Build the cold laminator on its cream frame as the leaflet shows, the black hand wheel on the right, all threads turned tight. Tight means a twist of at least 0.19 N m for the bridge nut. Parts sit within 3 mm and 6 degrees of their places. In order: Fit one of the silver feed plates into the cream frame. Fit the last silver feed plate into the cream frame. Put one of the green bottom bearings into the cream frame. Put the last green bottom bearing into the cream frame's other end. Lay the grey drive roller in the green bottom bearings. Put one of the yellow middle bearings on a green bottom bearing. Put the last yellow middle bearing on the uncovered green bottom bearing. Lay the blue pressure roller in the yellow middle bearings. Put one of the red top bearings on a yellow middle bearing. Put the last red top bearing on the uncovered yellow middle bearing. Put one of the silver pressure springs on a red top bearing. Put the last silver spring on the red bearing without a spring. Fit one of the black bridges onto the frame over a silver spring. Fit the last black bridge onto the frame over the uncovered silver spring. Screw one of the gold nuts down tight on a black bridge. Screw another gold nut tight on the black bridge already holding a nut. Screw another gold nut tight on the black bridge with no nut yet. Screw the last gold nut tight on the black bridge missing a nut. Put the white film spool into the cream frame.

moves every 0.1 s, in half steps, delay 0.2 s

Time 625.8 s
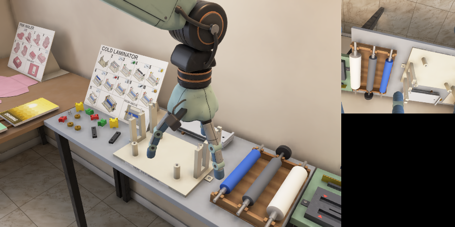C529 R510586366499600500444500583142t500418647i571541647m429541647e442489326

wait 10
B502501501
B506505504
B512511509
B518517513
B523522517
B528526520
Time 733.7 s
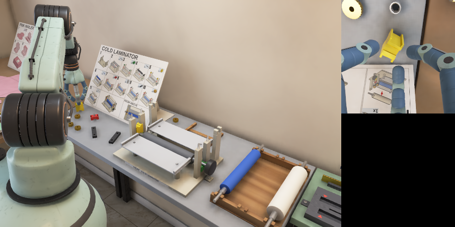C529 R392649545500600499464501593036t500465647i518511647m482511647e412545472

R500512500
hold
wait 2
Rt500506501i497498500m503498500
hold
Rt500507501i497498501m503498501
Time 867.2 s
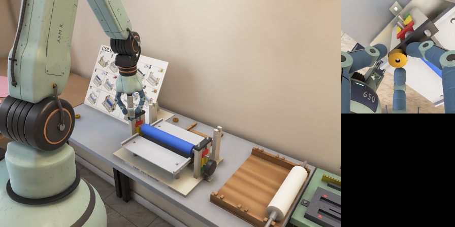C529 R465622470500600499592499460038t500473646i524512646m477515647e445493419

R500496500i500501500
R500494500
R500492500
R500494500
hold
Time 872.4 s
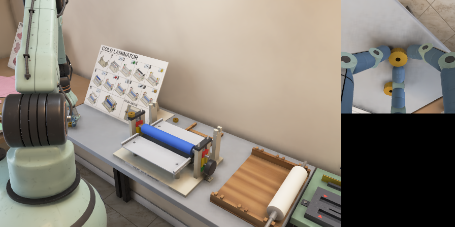C529 R392656507500600500413500549023t500481647i518510647m484510647e413523460

Rt500503499i496498498m505497498
Rt500507496i493496495m509494495
Ri493496496
Rt500507497
Rm508495496
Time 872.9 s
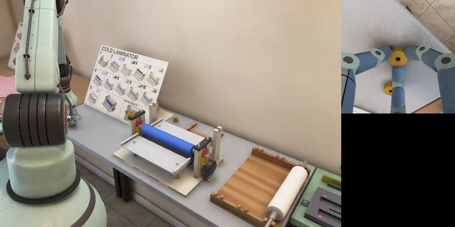C529 R392656507500600500413500549019t500482647i516509646m485509647e413523460

hold
hold
R500486500
R502470500
R516454493500492500500
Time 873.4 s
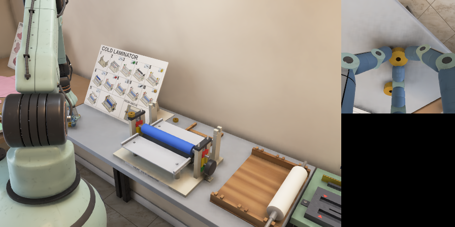C529 R392655508500600500413500549019t500482646i516509646m485509647e413522459

R533442488500482500500
R559432480500472500500
R578430473498462500500
R594432466498452500500
R600440464500448498500t500508497i492495496m509494495
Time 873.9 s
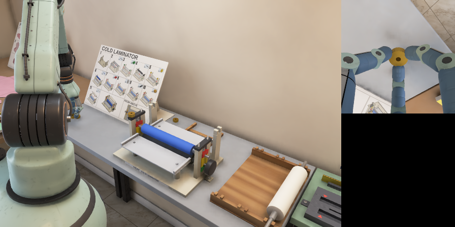C529 R402641504499600500406499534019t500483646i516509646m485509647e422510449

R606444461500446498500t500508496i491494495m510493494
R608448461500444498500t500509496i490494495m511493494
R610452461498444498500
R612456461498444498500m510493495
R614462461500442498500
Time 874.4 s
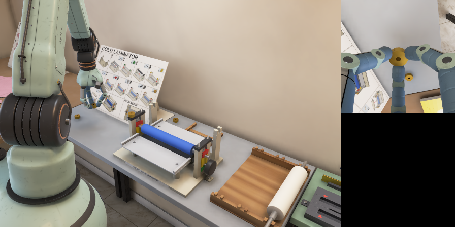C529 R430625494499600500401499484019t500483646i516509646m486509646e435498433

R614466461500442498500
R610472461498444498500
R602480466500448498500
R584492473500456498500
R567502478500466498500
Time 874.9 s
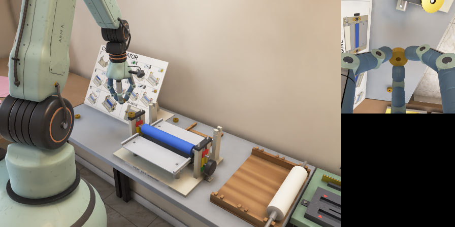C529 R460616484499600500423499437019t500483646i516509646m485509646e444494422

R541512485498478498500
R522516493500488498500t500506497i494496497m507495497
hold
hold
R500500500m507494496
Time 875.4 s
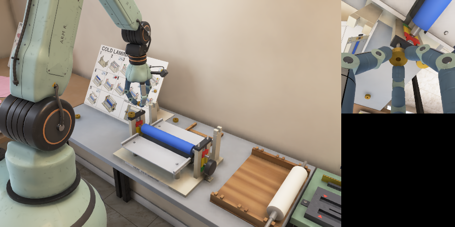C529 R472617479499600500439499420019t500483646i516509646m485509647e447494422

hold
hold
R500504500498500500500
R498508500
R498510500
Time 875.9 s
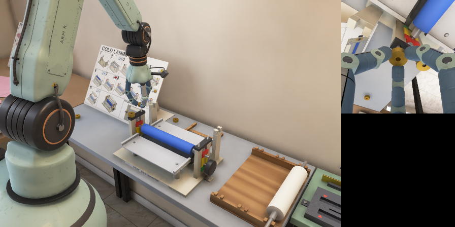C529 R473617479500600500439500420019t500482646i516509646m485509647e447495422

R500508500
R500508500
R500510500
R500512500
R500512500
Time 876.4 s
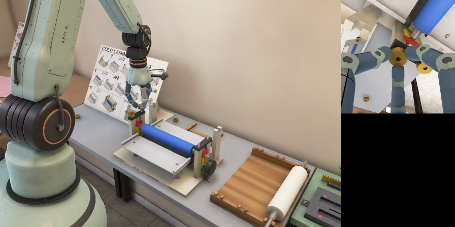C529 R472620479499600499439499420019t500482646i516509646m485509647e448496424

hold
R500500500
Rt500507497i493495497m508495496
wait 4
R500500500500550500500i494495497m507495497
R500500500500600500500
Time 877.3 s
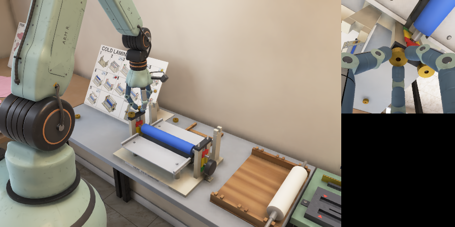C529 R472621479499600499439499420019t500482646i516509646m485509646e448496425

R500500498500616500500i493496497
R500502498498618500500t500508497i491496496m508493496
R500502498498620500500t500509497i490495496m510493495
R500500498500618498500t500509496i491495495m510492494
R498502498500618498500
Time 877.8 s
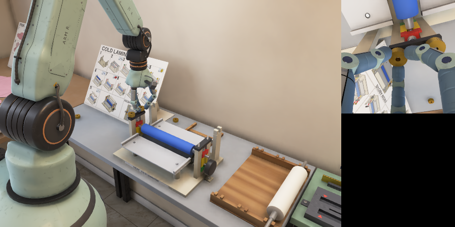C529 R472621479500600499403500523019t500482646i515509646m485509647e448496425

R498502498500620500500t500509496
R498500498500618502500
R498500498500620500500
R498502498498618500500
R498502498500618500500
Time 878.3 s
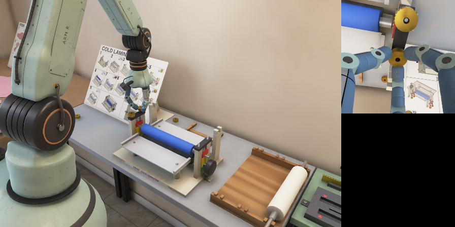C529 R473621479500600499468501595019t500482646i515509646m485508647e448496424

R498502498500618500500
R498500498500618500500
R498502498500620500500
R498502500500620500500
R498500500500620500500
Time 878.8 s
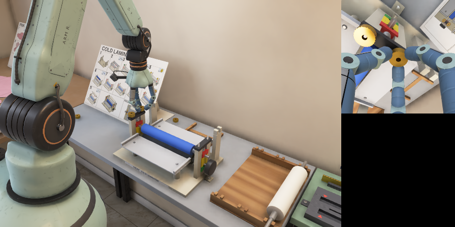C529 R473622479500600499579501562019t500483646i516509646m485509646e448496425

R498502500500618500500
R498502500500618500500
R498500500500618500500
R498502500500620500500
R500502500500620498500
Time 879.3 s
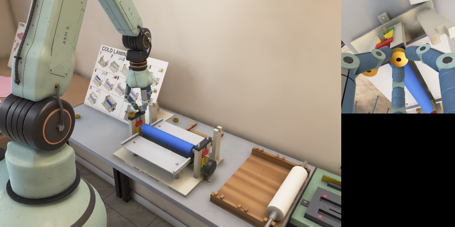C529 R472622479499600499590500456019t500483646i516509646m485509646e448496425

R500500500500618498500
R500502500500620498500
R500502498500618500500
R500502498500608500500
R500502498500570500500
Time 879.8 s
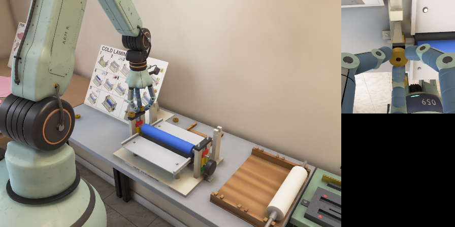C529 R472622479499600499511499401019t500483646i516508646m486509646e448496425

R500502498500526500500
hold
hold
R500500500500500500500
hold
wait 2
